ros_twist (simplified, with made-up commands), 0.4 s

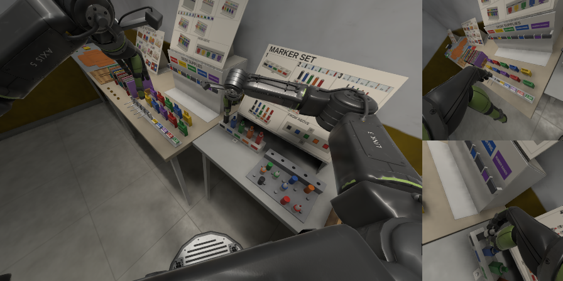R 613 -208 108, 1 0 -100, 94 -34 1, 11, tips 13 34 124, 25 60 125, 5 59 125, -10 43 56, -22 42 51. L 555 99 300, 0 0 -100, -100 0 0, 96, tips 15 12 123, 21 -106 124, 4 -106 125, -13 -107 122, -28 -104 102. Base. Camera 100 -17 519, 64 -14 -75, -21 -98 0

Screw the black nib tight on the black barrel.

right_twist: {linear: {x: 0.000, y: 0.001, z: 0.000}, angular: {x: 0.01, y: 0.01, z: -0.71}}
right_gripper: {position: 0.000}
right_thumb: {thumb_x: 0.002, thumb_y: 0.000, thumb_z: 0.000}
right_index: {index_x: 0.000, index_y: 0.000, index_z: 0.000}
right_middle: {middle_x: 0.000, middle_y: 0.000, middle_z: 0.000}
right_ring: {ring_x: 0.000, ring_y: 0.000, ring_z: 0.000}
right_little: {little_x: 0.000, little_y: 0.000, little_z: 0.000}
left_twist: {linear: {x: 0.000, y: 0.001, z: 0.000}, angular: {x: 0.00, y: 0.00, z: 0.00}}
left_gripper: {position: 0.096}
left_thumb: {thumb_x: 0.000, thumb_y: 0.000, thumb_z: 0.000}
left_index: {index_x: 0.000, index_y: 0.000, index_z: 0.000}
left_middle: {middle_x: 0.000, middle_y: 0.000, middle_z: 0.000}
left_ring: {ring_x: 0.000, ring_y: 0.000, ring_z: 0.000}
left_little: {little_x: 0.000, little_y: 0.000, little_z: 0.000}
cmd_vel: {linear: {x: 0.000, y: 0.000}, angular: {z: 0.000}}
